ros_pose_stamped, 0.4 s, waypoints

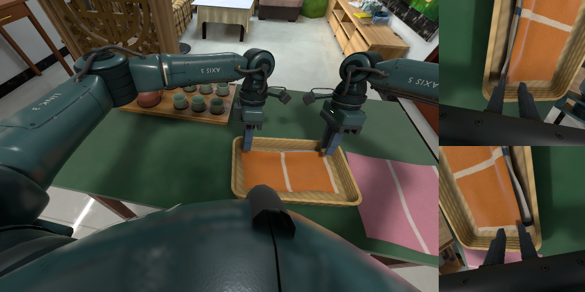R 464 -216 58, -32 -5 -95, 94 14 -32, 22. L 433 6 56, -32 -4 -95, -94 -14 32, 22. Base. Head 12 52. Camera 103 16 455, 60 13 -79, 21 -98 0
right_pose: {position: {x: 0.4641, y: -0.2162, z: 0.0583}, orientation: {x: -0.644, y: -0.747, z: 0.126, w: 0.104}}
right_gripper: {position: 0.0218}
left_pose: {position: {x: 0.4329, y: 0.0058, z: 0.0564}, orientation: {x: 0.746, y: -0.645, z: -0.109, w: 0.123}}
left_gripper: {position: 0.0217}
base: {forward: 0.0000, left: 0.0000, turn_left: 0.000}
head: {pan: 0.210, tilt: 0.907}

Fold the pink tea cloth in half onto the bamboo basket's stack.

right_pose: {position: {x: 0.4517, y: -0.2269, z: 0.0906}, orientation: {x: -0.652, y: -0.750, z: 0.087, w: 0.070}}
left_pose: {position: {x: 0.4235, y: -0.0004, z: 0.0890}, orientation: {x: 0.748, y: -0.653, z: -0.077, w: 0.087}}
base: {forward: 0.0000, left: -0.0001, turn_left: 0.000}
